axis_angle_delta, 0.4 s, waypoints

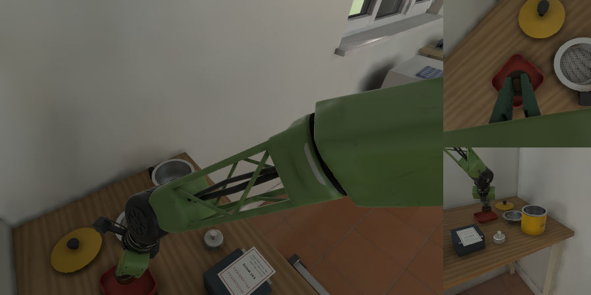R 1057 179 84, 43 25 -87, 51 -86 0, 16. Base. Camera 746 299 660, 32 -69 -65, -90 -43 1

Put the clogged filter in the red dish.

position: -0.2 0.8 -3.7; gripper: 0.8
base: 0.0 0.0 0.0
